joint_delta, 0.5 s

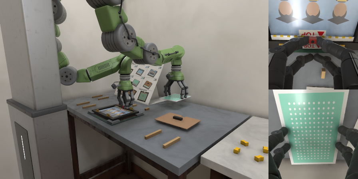R joints 0 20 38 39 140 119 54, 609 -195 920, 0 0 -100, 8 100 0, 94, tips 18 -55 147, 18 55 147, -18 54 147, -18 -57 146. L joints -38 -11 25 95 126 140 66, 352 -15 883, 0 0 -100, 14 99 0, 10, tips 18 11 146, 18 -15 146, -18 -6 144, -18 9 144. Torso joints 803. Base. Camera -343 -696 1167, 74 65 -19, 66 -75 -2

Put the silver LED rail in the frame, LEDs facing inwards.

R500500500500500501500485t500533497i500450491m500450491r500552492 L500499499501501498502516t500509500i500491500m500489502r500510502 B500500500
